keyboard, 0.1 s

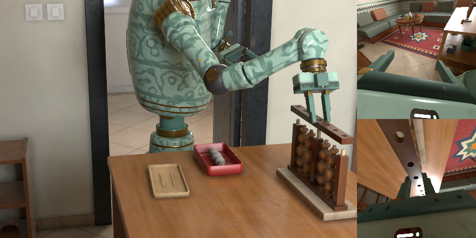R 373 413 1392, 8 90 -43, 98 1 21, 30. L 305 465 2436, 65 31 -70, -76 30 -57, 110. Base. Camera 633, 0 29 96, 100 0 0

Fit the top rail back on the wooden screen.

R> f1 x30
